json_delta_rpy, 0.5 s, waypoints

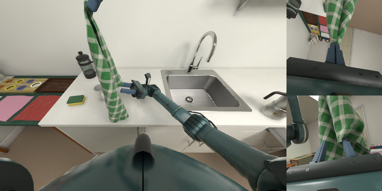R 453 102 1125, -41 77 50, 88 47 0, 42. L 441 124 1410, 1 72 -70, -100 0 -1, 2. Base. Head 0 46. Camera 110 0 1422, 70 0 -72, 0 -100 0

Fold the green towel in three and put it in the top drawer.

{"right": {"position": {"x": -0.8, "y": 1.0, "z": 2.0}, "rotation": {"roll": 0.0, "pitch": 0.0, "yaw": -0.1}}, "left": {"position": {"x": 0.2, "y": -0.3, "z": 0.2}, "rotation": {"roll": 0.0, "pitch": 0.1, "yaw": 0.0}, "grip": 0.02}, "base": {"forward": 0.0, "left": -0.1, "turn_left": 0.0}}
